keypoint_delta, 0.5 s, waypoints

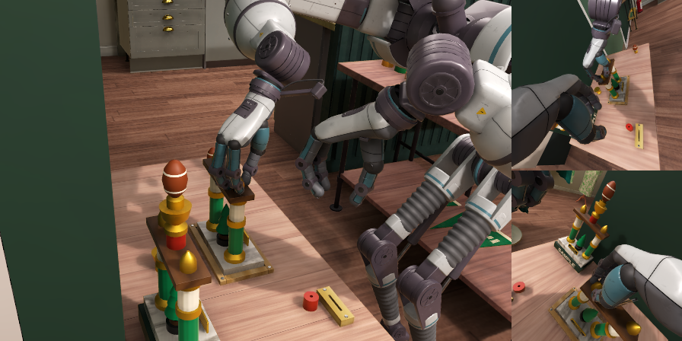R -1 487 876, 0 100 -1, -71 -1 -70, 12, tips 19 45 152, 35 75 154, 9 80 154. L 158 403 713, 0 100 0, 86 0 -51, 39, tips 22 -28 153, 33 -87 154, 9 -88 154. Base. Camera 698, 3 47 88, 100 -6 0

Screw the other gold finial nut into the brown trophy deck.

R501500499494500487504501515t509533485i496483493m499482492 L500500500496500503504500498t500500500i500500500m500500500 B500500500
